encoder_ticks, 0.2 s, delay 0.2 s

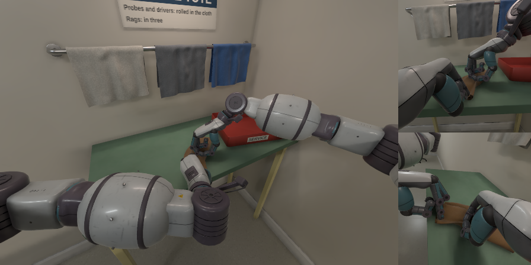R joints 110 57 -74 100 110 -64 -22, 711 -183 14, -26 13 -95, 45 89 0, 0, tips 24 51 133, 28 66 135, 9 55 79. L joints 111 18 -99 128 3 -108 132, 640 -143 15, 55 -35 -76, -81 -41 -41, 0, tips 29 -54 100, 27 -52 150, 8 -54 93. Torso joints 269. Base. Head -17 33. Camera 265 -26 438, 80 -25 -54, -29 -96 0
3295,2693,1206,3185,3304,1315,1803,0,24,51,133,28,66,135,9,55,79,3316,2254,923,3504,2081,825,3546,0,29,-54,100,27,-52,150,8,-54,93,269,0,0,2048,1854,2423

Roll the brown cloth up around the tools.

3294,2689,1207,3173,3305,1311,1796,0,26,60,128,29,58,130,9,55,79,3315,2254,920,3501,2081,827,3545,0,30,-55,100,27,-49,148,8,-54,93,269,0,0,2048,1854,2423
